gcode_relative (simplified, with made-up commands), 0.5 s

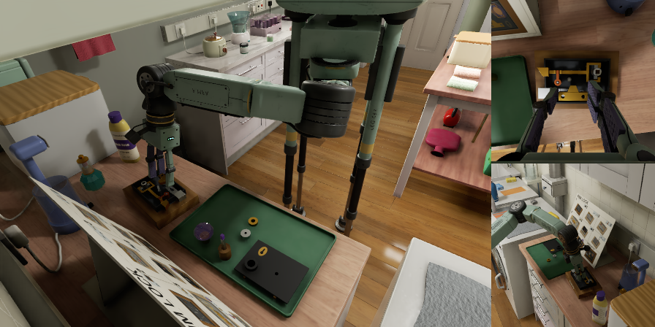R 615 -355 81, 20 -9 -98, -39 -92 0, 50. Base. Camera 1054 85 549, -72 -33 -61, -38 93 -6

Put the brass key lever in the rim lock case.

G91 G1 X0.4 Y0.2 Z-11.3 A0.0 B0.0 C0.0 S45.6
